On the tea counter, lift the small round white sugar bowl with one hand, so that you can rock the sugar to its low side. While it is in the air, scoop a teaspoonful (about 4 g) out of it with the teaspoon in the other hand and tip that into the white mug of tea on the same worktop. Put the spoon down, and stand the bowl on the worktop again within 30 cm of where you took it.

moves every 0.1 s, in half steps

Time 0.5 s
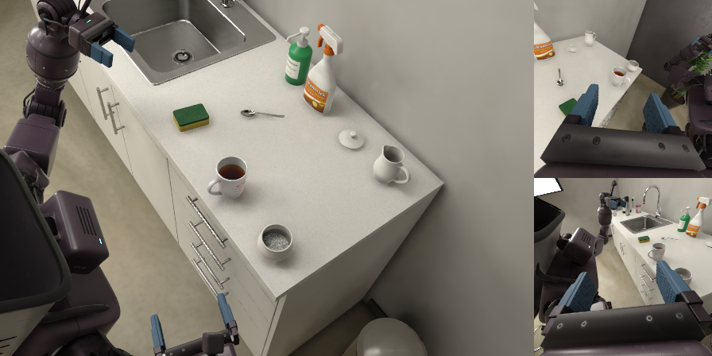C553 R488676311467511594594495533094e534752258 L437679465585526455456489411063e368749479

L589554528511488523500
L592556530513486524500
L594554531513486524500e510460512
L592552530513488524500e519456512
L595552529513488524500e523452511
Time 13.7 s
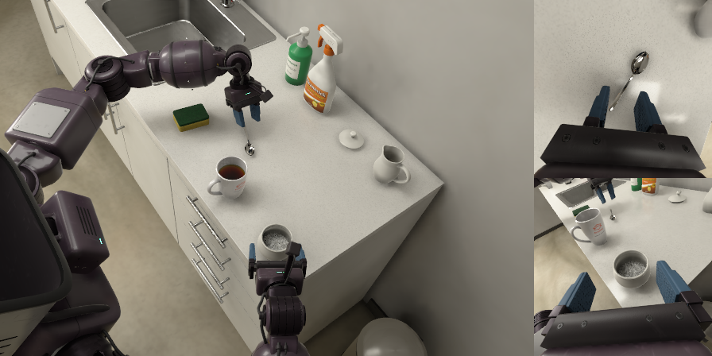C553 R530727366497534594600500503094e524773260 L513739475521591465414500449040e420710477

hold
hold
hold
R503520513 L500506500500506500494
R506544525 L500514500500514500500
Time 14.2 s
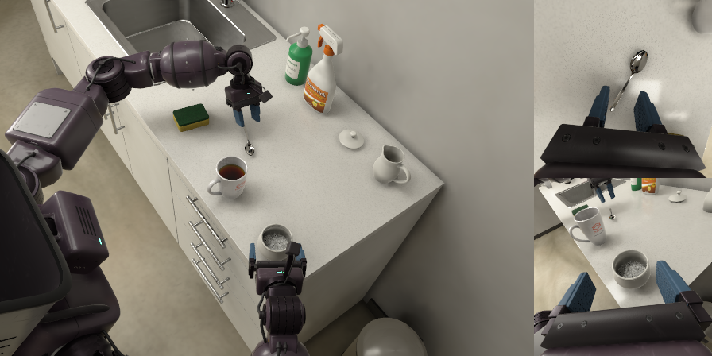C553 R530730368497534594600500503094e524773261 L513740475520591464412500453040e420710477

R509566536e478540518 L499522502500520500500
R511572541 L499520502502520501500
R507562546 L499516502500520500500
R503546544 L499518502499522502500
R500528540 L499522502499522502500
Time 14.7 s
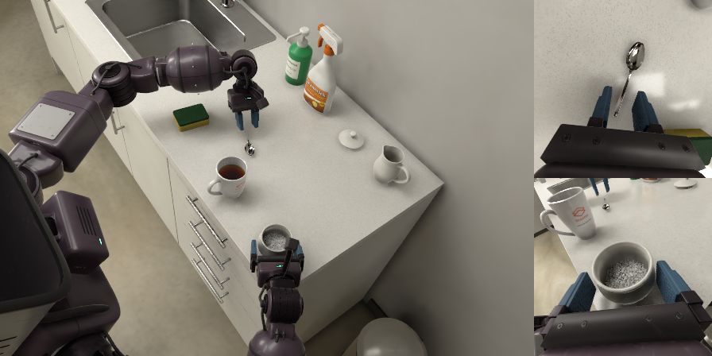C553 R532745378497534594600500503094e520782266 L513745475512591461405500470034e424713476

R499516533 L499520502500520500500
R499504520 L500516500500518500500
R501502507 L499514502500516500500
L500510500
L499504502500504500500
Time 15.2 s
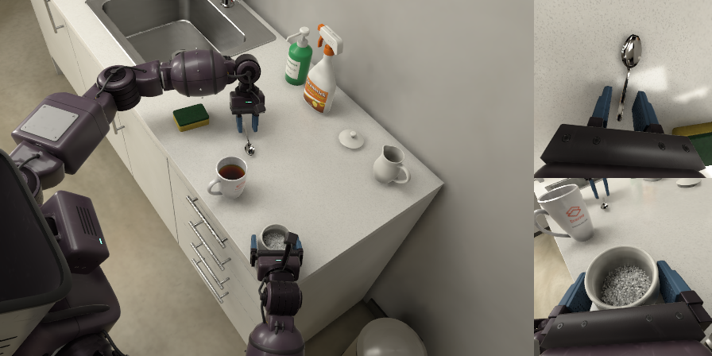C553 R532747382497534594600500503094e520783270 L513749476507591460402500482034e426715475

hold
hold
L500502500
L500506500
L500510500
L500512500
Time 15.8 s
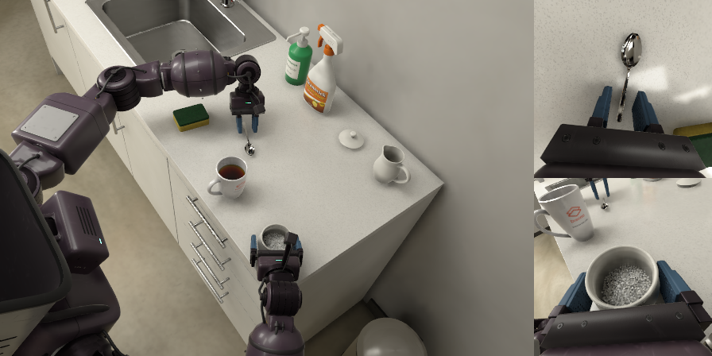C553 R532746382497534594600500503094e520783270 L513749476507591460401500483034e426716475

L500512500
L500512500
L500512500
L500512500
L500500500
